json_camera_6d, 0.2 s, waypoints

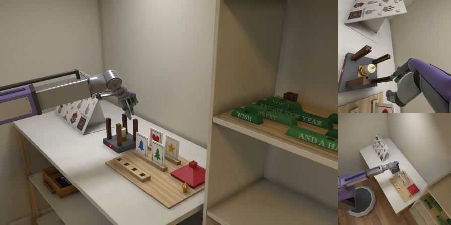R -181 8 1452, 33 88 33, 2 -36 93, 30, tips 15 23 122, 24 68 123, 6 67 123, -9 32 78, -18 32 70. Base. Camera 1494, 1 -94 -35
{"arm": {"position": [-0.181, 0.008, 1.452], "rotation": [-0.945, 0.301, 0.132, 0.016, -0.359, 0.933], "gripper": 0.030, "thumb": [0.015, 0.023, 0.122], "index": [0.024, 0.068, 0.123], "middle": [0.006, 0.067, 0.123], "ring": [-0.009, 0.032, 0.078], "little": [-0.018, 0.032, 0.070]}, "base": [0.000, 0.000, 0.000]}

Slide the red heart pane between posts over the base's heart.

{"arm": {"position": [-0.141, 0.016, 1.433], "rotation": [-0.927, 0.133, 0.352, 0.293, -0.333, 0.896], "gripper": 0.019, "thumb": [0.015, 0.031, 0.120], "index": [0.024, 0.063, 0.122], "middle": [0.006, 0.064, 0.121], "ring": [-0.009, 0.031, 0.076], "little": [-0.018, 0.032, 0.070]}, "base": [0.000, 0.001, 0.000]}
